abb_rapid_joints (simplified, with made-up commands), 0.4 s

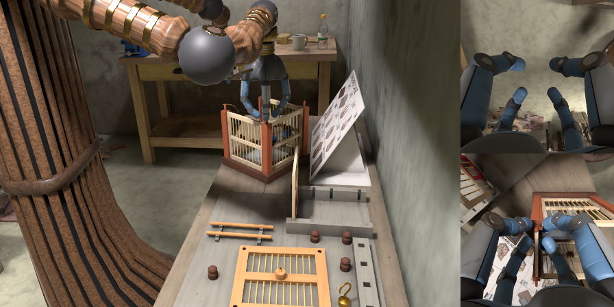R joints 25 67 -92 106 68 -95 -12, 583 24 247, 0 0 -100, -3 100 0, 31, tips 0 -25 178, 26 0 179, 0 26 179, -25 0 179. L joints 40 67 93 54 -73 -74 35, 365 939 104, 0 0 -100, 67 -74 -1, 60, tips 0 40 179, 39 0 179, 0 -40 179, -40 0 179. Torso joints 489. Camera 584 -1123 673, -9 89 -44, 100 7 -7
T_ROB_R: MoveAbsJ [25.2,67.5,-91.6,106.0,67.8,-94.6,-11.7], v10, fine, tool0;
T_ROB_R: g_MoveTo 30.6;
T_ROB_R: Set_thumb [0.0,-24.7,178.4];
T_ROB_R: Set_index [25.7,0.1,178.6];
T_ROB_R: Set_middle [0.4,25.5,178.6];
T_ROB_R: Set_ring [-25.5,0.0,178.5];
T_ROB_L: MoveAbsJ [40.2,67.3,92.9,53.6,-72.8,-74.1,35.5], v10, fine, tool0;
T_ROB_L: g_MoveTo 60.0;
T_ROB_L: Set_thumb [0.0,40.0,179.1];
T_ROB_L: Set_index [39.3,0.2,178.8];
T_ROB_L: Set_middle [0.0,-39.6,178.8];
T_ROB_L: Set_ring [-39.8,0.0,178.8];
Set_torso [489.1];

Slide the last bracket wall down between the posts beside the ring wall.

T_ROB_R: MoveAbsJ [25.3,66.1,-93.0,104.9,66.0,-93.3,-12.4], v60, fine, tool0;
T_ROB_R: g_MoveTo 22.4;
T_ROB_R: Set_thumb [0.0,-20.6,178.6];
T_ROB_R: Set_index [22.1,0.1,178.6];
T_ROB_R: Set_middle [-0.6,23.0,178.6];
T_ROB_R: Set_ring [-21.9,0.0,178.6];
T_ROB_L: MoveAbsJ [40.2,67.3,92.8,53.5,-72.8,-74.1,35.6], v10, fine, tool0;
T_ROB_L: g_MoveTo 60.5;
T_ROB_L: Set_thumb [0.0,39.9,179.0];
T_ROB_L: Set_index [39.1,0.0,179.2];
T_ROB_L: Set_middle [0.3,-40.4,179.1];
T_ROB_L: Set_ring [-40.3,0.0,179.0];
Set_torso [490.1];
